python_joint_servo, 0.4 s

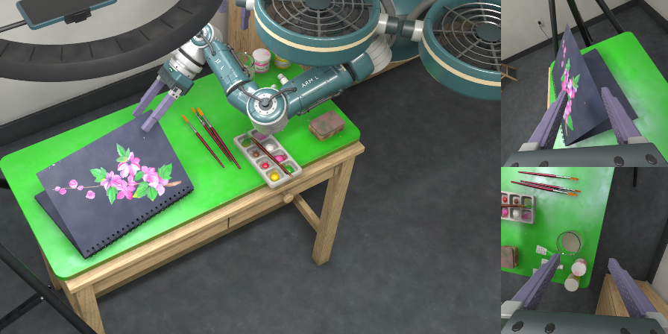R joints 91 15 -75 85 -87 98 22, 350 -9 779, -1 15 -99, 76 -64 -11, 80. L joints 59 43 -57 97 16 -104 -116, 469 347 745, 48 61 -63, 61 -75 -27, 56. Torso joints 314. Camera 53 1332 1917, 10 -61 -78, -97 -22 5
right.servo_j([1.588, 0.255, -1.304, 1.489, -1.516, 1.704, 0.378])
right.gripper.move(0.080)
left.servo_j([1.030, 0.746, -0.990, 1.698, 0.286, -1.815, -2.020])
left.gripper.move(0.056)
torso.move(0.314)

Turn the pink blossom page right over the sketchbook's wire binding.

right.servo_j([1.589, 0.256, -1.304, 1.488, -1.516, 1.706, 0.376])
left.servo_j([0.990, 0.930, -0.866, 1.931, 0.414, -1.925, -1.964])
left.gripper.move(0.055)
